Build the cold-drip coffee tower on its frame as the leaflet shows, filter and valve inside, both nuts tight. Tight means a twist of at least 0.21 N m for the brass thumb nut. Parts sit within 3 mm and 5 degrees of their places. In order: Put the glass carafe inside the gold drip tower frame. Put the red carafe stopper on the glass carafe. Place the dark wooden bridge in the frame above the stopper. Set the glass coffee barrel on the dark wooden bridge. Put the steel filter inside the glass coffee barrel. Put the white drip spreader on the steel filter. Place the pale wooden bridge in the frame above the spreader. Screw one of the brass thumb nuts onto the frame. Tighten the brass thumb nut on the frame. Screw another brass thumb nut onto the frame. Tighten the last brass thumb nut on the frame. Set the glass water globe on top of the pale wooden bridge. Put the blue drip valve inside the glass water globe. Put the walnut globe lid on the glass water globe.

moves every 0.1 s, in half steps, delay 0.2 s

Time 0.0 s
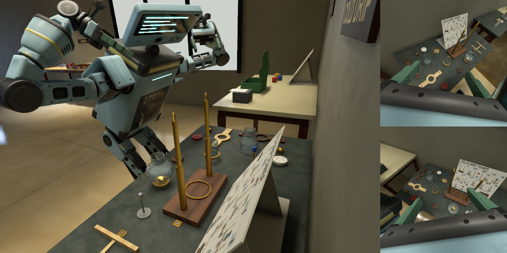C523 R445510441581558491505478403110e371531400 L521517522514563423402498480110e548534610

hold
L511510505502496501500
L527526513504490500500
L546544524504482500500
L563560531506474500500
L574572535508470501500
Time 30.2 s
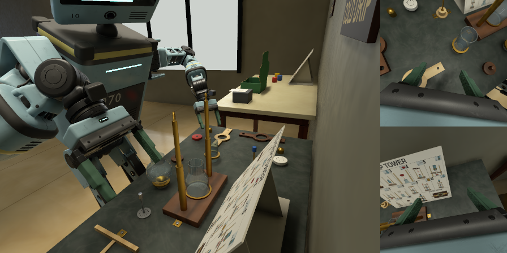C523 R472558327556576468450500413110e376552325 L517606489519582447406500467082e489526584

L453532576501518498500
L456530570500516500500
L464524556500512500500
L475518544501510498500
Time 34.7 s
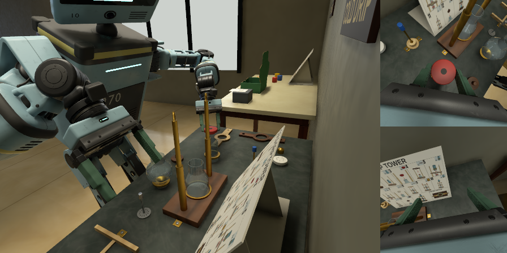C523 R472558327556576468450500413110e376552325 L514595449502582443400500496056e518531558

L432490418497464501500e539546365
L432492420499462502500e526554348
L432492420500462500500e510552335
L436494415500462500500e491546329
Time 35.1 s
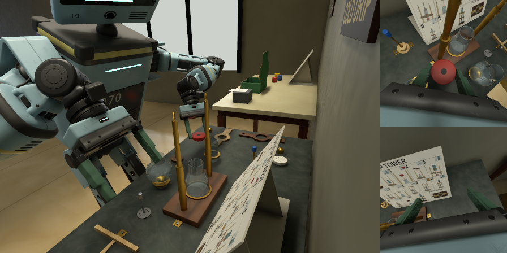C523 R472558327556576468450500413110e376552325 L500592431517582445404500471056e528540532

L447494415500464500500e474538340
L477498415500466500500e471524373
L509500421500472500500
L529502445500482500500
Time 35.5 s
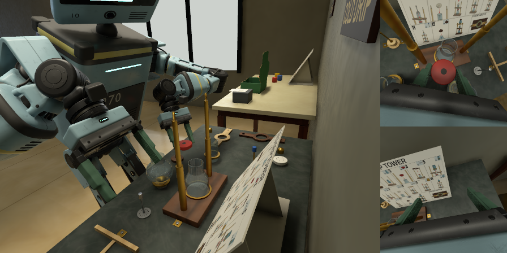C523 R472558327556577468450500413110e376552325 L488591412531582452416500446056e527550496

L533502468497492501500
L523502486
L510500498500500500500
L502500501
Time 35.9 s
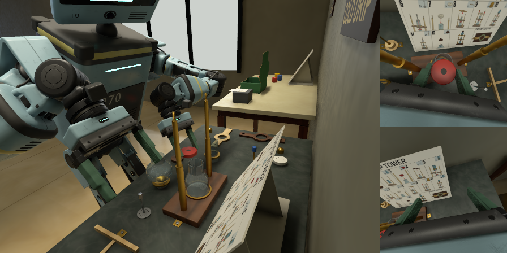C523 R472558327556576468450500413110e376552325 L494591401536582455423500436056e523551484

hold
L501500498
L511502485
L520504474502500501500
L520508474
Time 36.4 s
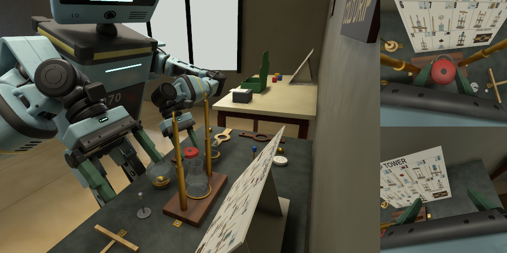C523 R472558327556576468450500413110e376552325 L494591401536582456423500436056e523551485

L514514482
L508512490
hold
hold
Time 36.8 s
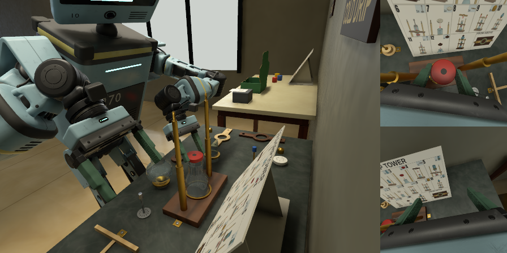C523 R472558327556576468450500413110e376552325 L498593396536583457423500436056e523551483

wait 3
L500504500
L501508498
L501510498
L500508500
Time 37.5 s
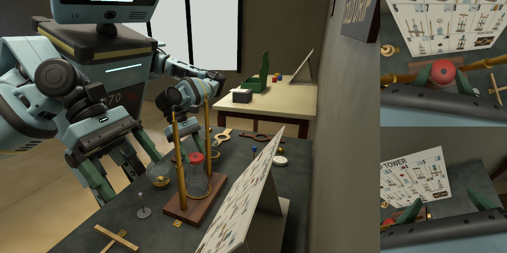C523 R472558327556576468450500413110e376552325 L498594396536582456423500436056e522551483

L499508502
L499510502
L500508500
hold
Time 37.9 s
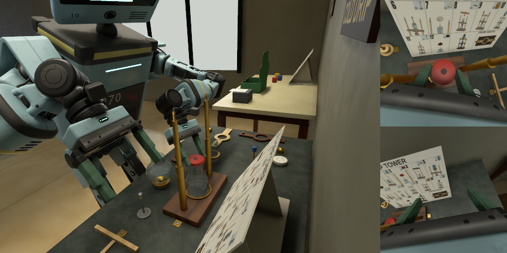C523 R472558327556576468450500413110e376552325 L499596396536582456423500436056e522552483

hold
L500502500502500501520
hold
hold
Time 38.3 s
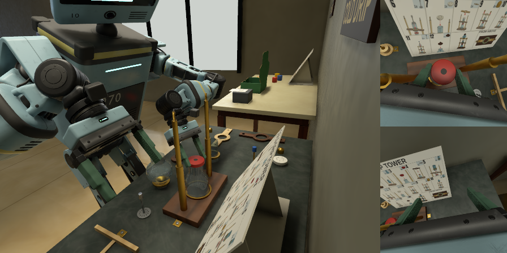C523 R472558327556576468450500413110e376552325 L499597396536582456423500436056e522553483

hold
hold
hold
L492482510
L482464523e509482504
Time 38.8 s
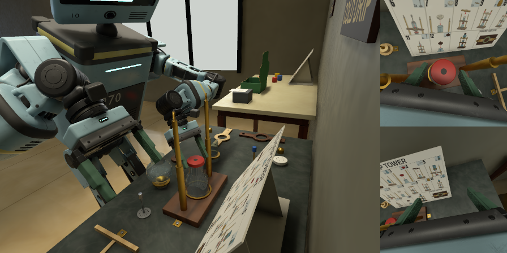C523 R472558327556576468450500413110e376552325 L498597396536583457423500436076e522553483

L472448532501502503500e512472503
L463436537505504504522
L457426541511506509500
L457426547516506513525
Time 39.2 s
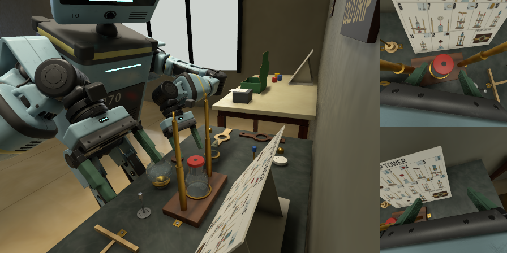C523 R472558327556576468450500413110e376552325 L494588401535583457422500437076e524549484

L488448564518498514500e520456519
L528474583517488516500e531454561
L558496589514480514500e531474593
L569510585509478510500e522494604
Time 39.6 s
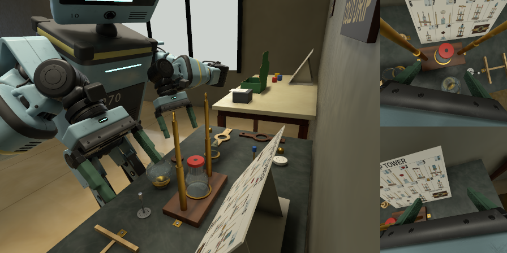C523 R472558327556576468450500413110e376552325 L489575413527590466422500437105e526541484

L573518580507476509500
L574522576505476509500
L577524575506476507500
L577526575505476504500
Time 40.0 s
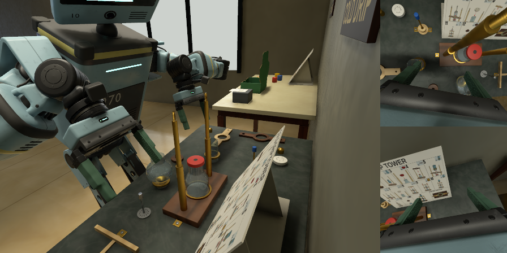C523 R472558327556576468450500413110e376552325 L504578431524594476434498425105e531539506

L578528573504476506500
L578528573504478506500e481492592
L579528572504478506500e479492582
L577528571504478506500e475500570
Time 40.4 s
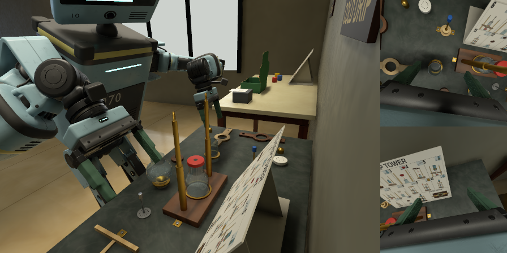C523 R472558327556576468450500413110e376552325 L521583447523596483448497414105e529540528

L577532571504478506500
L576532568504480506500
L576534566504480506500
L575536566504482506500
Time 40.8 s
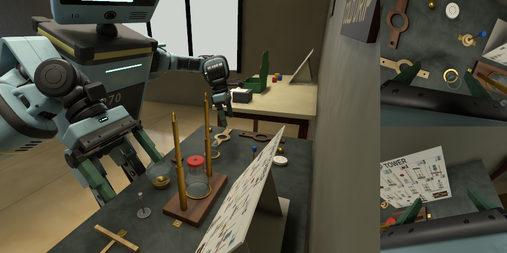C523 R472558327556576468450500413110e376552325 L538590463520597490463498407105e524539544

L575538564504482506500
L577542565503484508500
L577546560502486510500
L574548557502490510500
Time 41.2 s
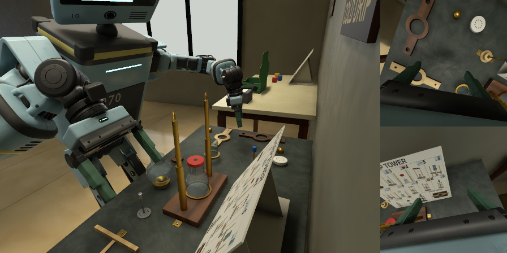C523 R472558327556576468450500413110e376552325 L554598477516599495477499403105e520539552

L574552552502492510500e506508485
L572556550502494510500e513512473
L570556546502494510500
L563554541502496510500
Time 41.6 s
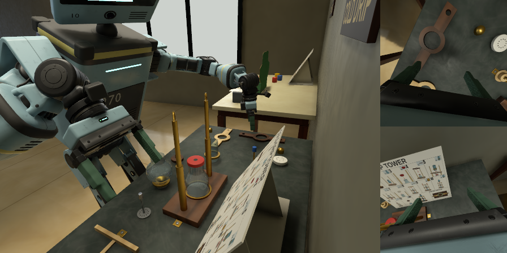C523 R472558327556576468450500413110e376552325 L571609490508600498484499401105e520540552

L552540532502498510500
L532526522502498505500
L518512510
L506506502500500500500
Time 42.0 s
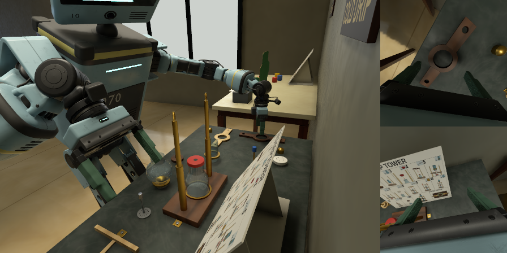C523 R472558327556576468450500413110e376552325 L583620498500600500487500401105e523545543

L500500500
hold
L500502500
L501514498
L500528496
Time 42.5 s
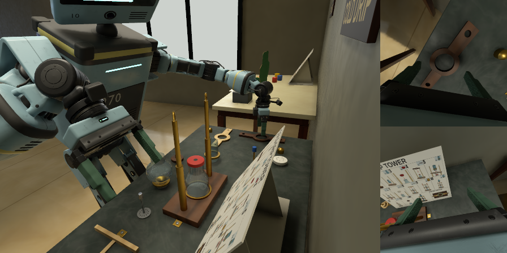C523 R472558327556576468450500413110e376552325 L584621499500600500487500401105e523546542

L500538496
L501542498
L500536500
L500526500
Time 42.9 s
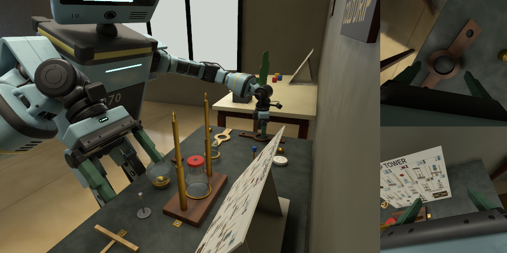C523 R472558327556576468450500413110e376552325 L585626498500600500487500401105e524548539

L500514500
L500506500
hold
L500502500500500500460
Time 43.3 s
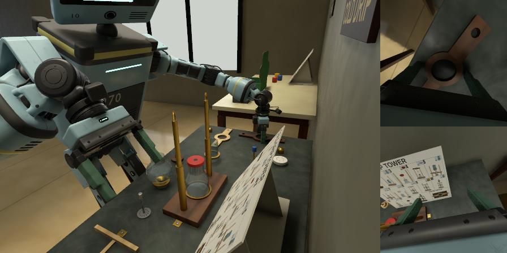C523 R472558327556576468450500413110e376552325 L584632499500600500487500401105e523551537

L500502500500500500460
L501502498500500500460
L501502498498500499460
L500502500498500499490
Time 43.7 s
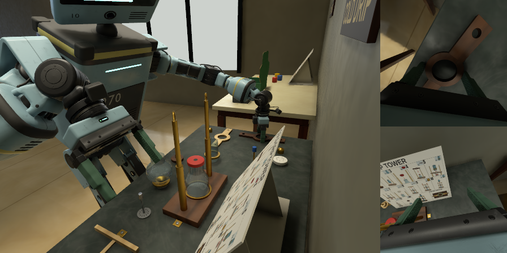C523 R472558327556576468450500413110e376552325 L585632499500600500487500401081e523551537

L500502500500500500490
L500502500500500500490
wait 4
L500478500
L498454499
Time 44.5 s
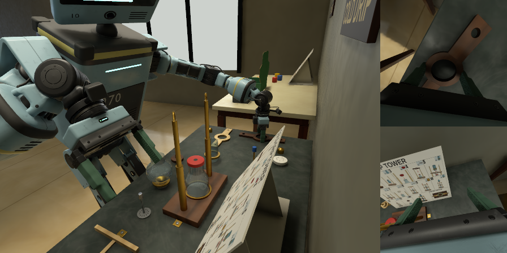C523 R472558327556576468450500413110e376552325 L585632499500600500487500401078e524551537

L491428496498502499500
L480414490500506500500
L466406482500512500500
L456406475500516500500
